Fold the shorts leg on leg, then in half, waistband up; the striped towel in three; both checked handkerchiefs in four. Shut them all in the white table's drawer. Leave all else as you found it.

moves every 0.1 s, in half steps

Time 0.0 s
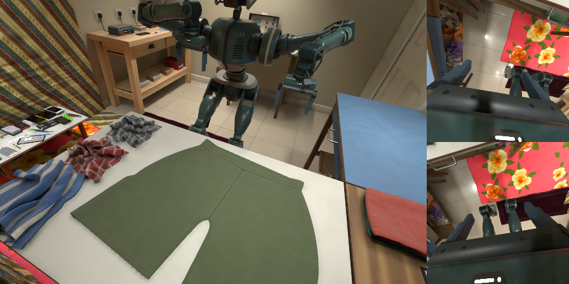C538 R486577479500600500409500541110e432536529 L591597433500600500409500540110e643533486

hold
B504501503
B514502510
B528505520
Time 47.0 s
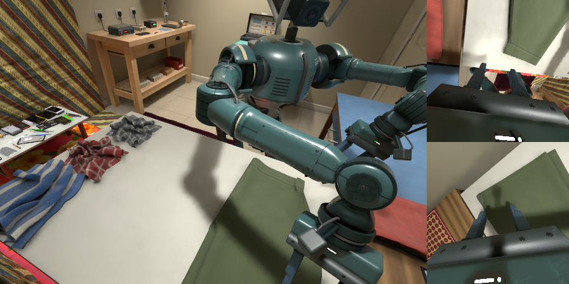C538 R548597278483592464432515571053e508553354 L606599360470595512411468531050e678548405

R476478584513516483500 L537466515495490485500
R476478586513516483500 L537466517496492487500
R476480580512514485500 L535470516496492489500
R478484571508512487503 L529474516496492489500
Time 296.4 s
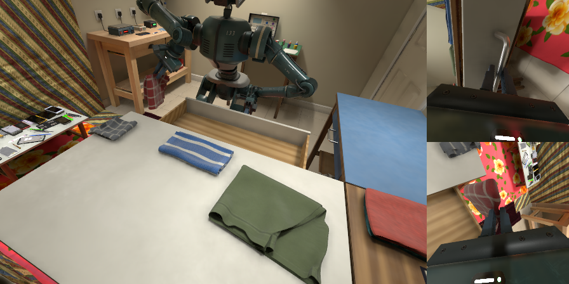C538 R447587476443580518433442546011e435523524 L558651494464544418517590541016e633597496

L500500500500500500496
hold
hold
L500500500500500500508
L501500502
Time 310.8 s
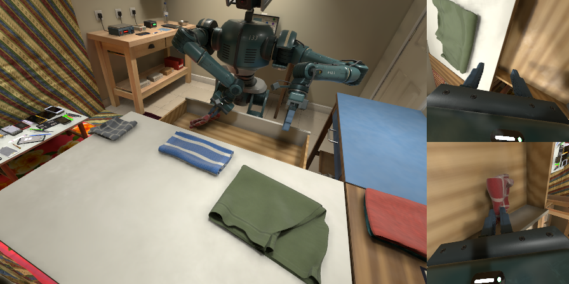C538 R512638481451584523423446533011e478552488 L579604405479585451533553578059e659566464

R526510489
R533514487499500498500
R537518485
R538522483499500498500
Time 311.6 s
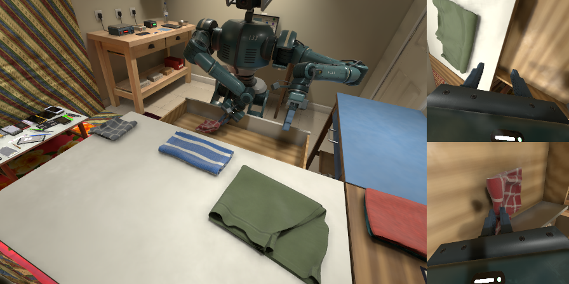C538 R526645475454586523421449534011e490561485 L579604405479585451533553578059e659566464

R535522486497500491500e515528499 Le500500500
R533522487497500492500e519520500
R532520487497500492500e515526501
R527524491497500492500e507536502
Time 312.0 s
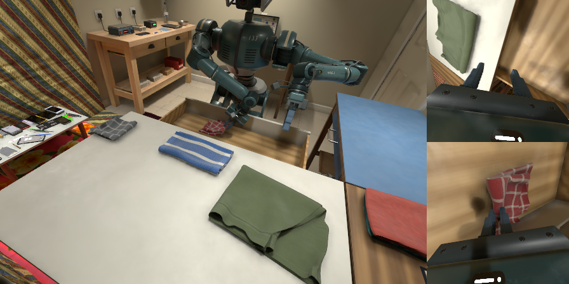C538 R532650472458588522419453535011e493567485 L579604406479585451533553578059e659566464

R522516490497500492500e505528503
R515510493
R509506495
R504504499499500498500
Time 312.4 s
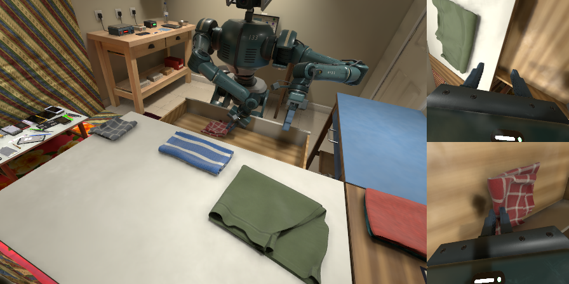C538 R536652471461590521417456535011e495571485 L579604405479585451533553578059e659565464

hold
R500500500
hold
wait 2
R502500499499500498508
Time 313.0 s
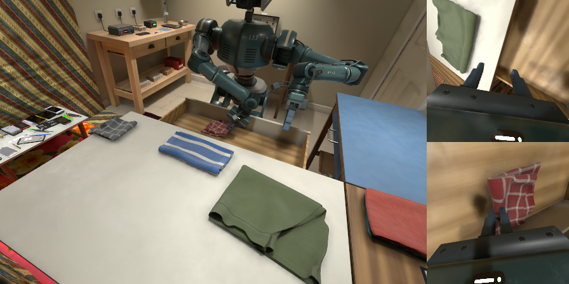C538 R536652471462590520417457535011e494571485 L579604405479585451533553578059e659565464

R502500499499500496500
R502498499498502494517
R502498499498502494500
R504498499498500494509
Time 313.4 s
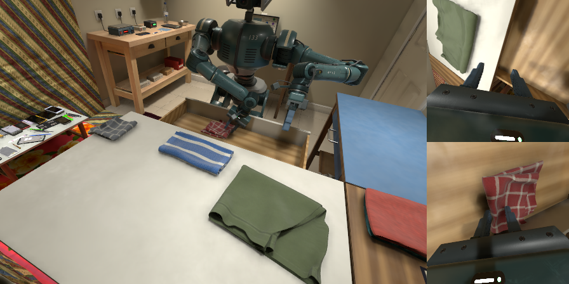C538 R537652471465592520416460537034e493571485 L579604405479585451533553578059e659565464

R504498499496500493500
R501494497495500491500
R499484498494500489500
R501474497494500487503
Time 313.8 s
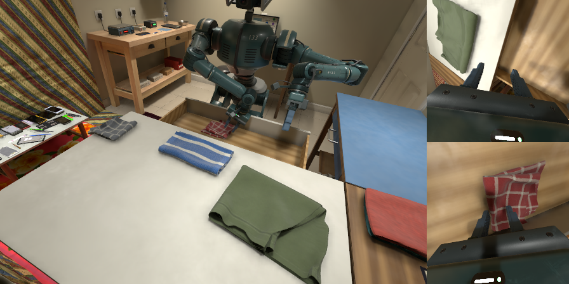C538 R537650470472595516413468538039e489569485 L579604405479585451533553578059e659565464

R501464497493500485500
R501458496493500485500
R499458496494500489500
R499464496495500491500
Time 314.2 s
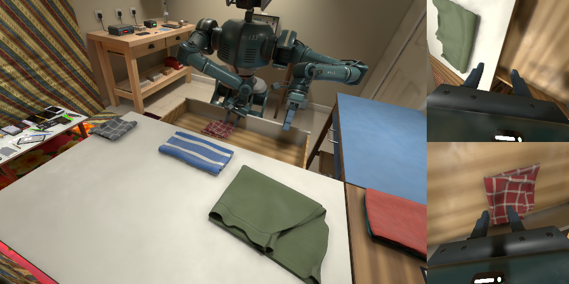C538 R537641469480597511411477539039e482564486 L579604405479585451533553578059e659565464

R499480498
hold
hold
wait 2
R496494501 L501500502
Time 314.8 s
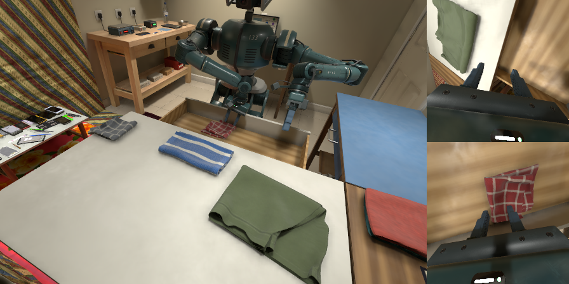C538 R537640469482598510410479539039e480563487 L579604405479585451533553578059e659565464

R492486501497500499500 L499500504502500499500
R483472499 L498500507504500499500
R474462498496500499500 L496500512504502499497
R463448498494500500500 L493500517506502498500
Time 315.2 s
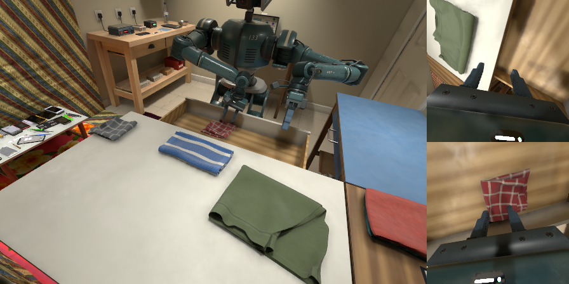C538 R533633469482598508410481540039e476559488 L579604407479586453534551579056e659565463

R454440496493500498500 L491502522508502497500
R447438493493500498500 L486502526509502497500
R444442490493500498500 L483502531509504497495
R441450488491500499500 L482502534509504497500
